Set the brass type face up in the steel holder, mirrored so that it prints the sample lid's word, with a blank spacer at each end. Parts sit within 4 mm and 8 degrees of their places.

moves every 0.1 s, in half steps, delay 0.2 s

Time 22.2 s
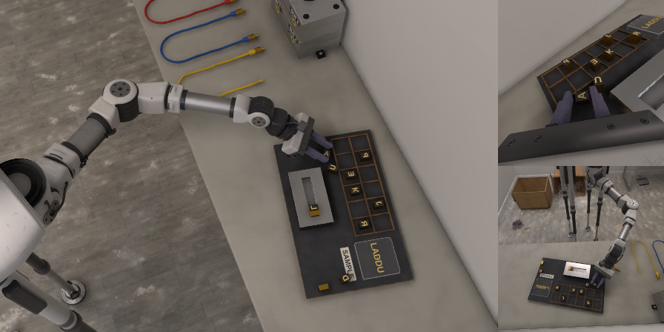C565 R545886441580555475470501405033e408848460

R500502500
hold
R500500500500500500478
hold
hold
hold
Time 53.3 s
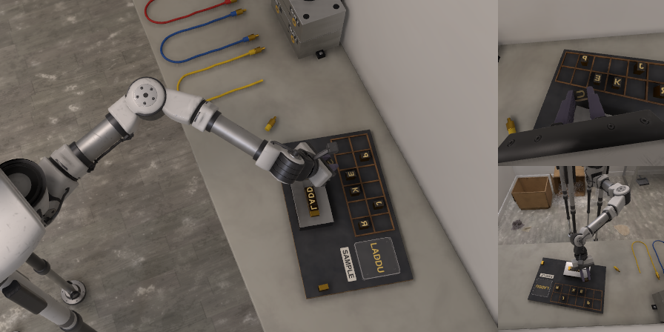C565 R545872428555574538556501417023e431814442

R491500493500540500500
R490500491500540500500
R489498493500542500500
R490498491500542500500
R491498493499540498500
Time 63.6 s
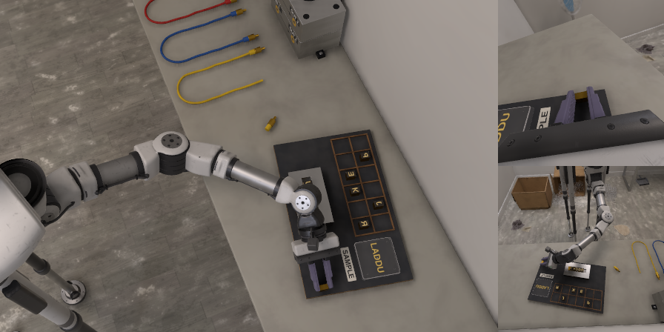C565 R538886347520555419403500476023e441856426

R498442511
R496436525
R493448551500502500500
R490466574
R488486591498502501500
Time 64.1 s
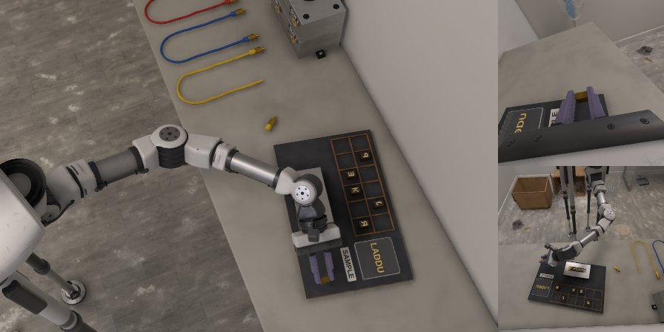C565 R537875351520555419403501476023e441851428

R487496600
R486500603500504500500
R486500603
R486500603
R487502605501502502500
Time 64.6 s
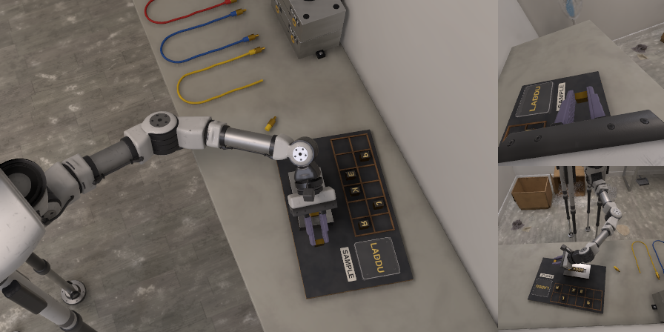C565 R534872375518554418402501479023e435849437

R486500603
R485500601500502500500
R485502601500504500500
R487504598
R490508584500502500500
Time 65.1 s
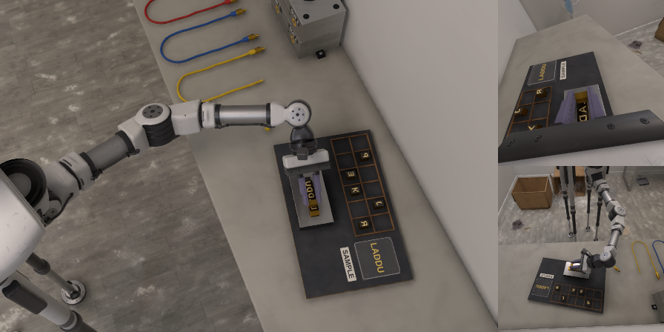C565 R531872402517554418402500480023e432848442

R491512569500502500500
R494512547
R498508529
R498504513
R499502504
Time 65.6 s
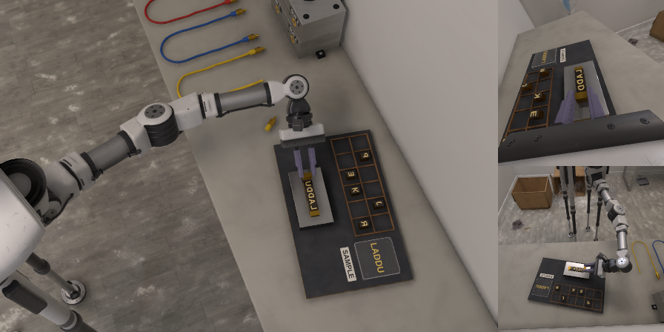C565 R529874420515554417402500482023e434844440

hold
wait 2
R501502497
R501506496
R501510496
R501510496
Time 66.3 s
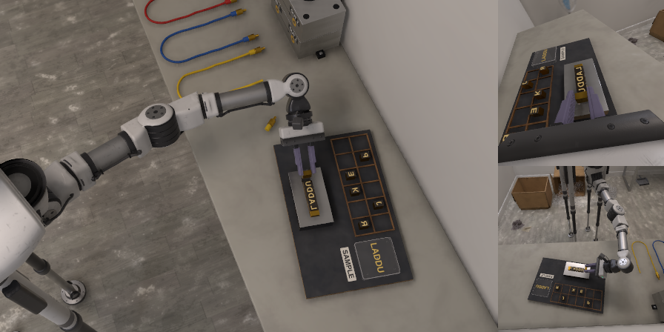C565 R529875421515554417402500482023e435844440

R501510496
R501510496
R499512498
R500512500
R500512500
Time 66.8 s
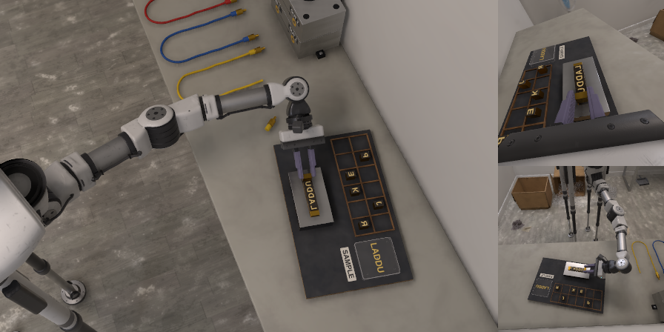C565 R529878419515554417402500482023e434845439

R500510500
R500510500
R500510500
R500510500
hold
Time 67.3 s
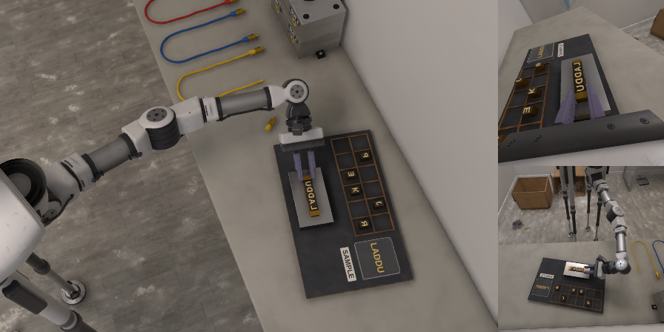C565 R529881419515554417402500482023e434847439

hold
R500500500500500500510
hold
hold
hold
hold
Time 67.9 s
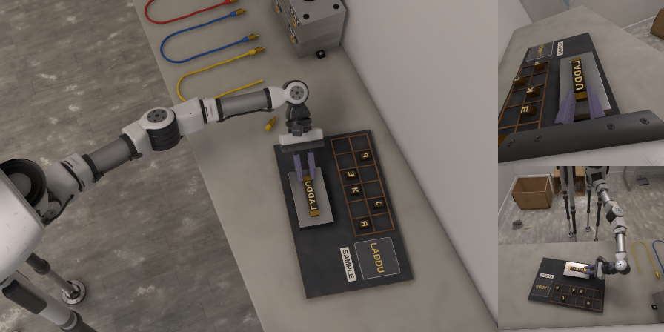C565 R529882419515554417402500482027e435847439

hold
R500480500
R500456500500500500540
R498426501500500500540
R492410496500500500540
R481400494500500500540
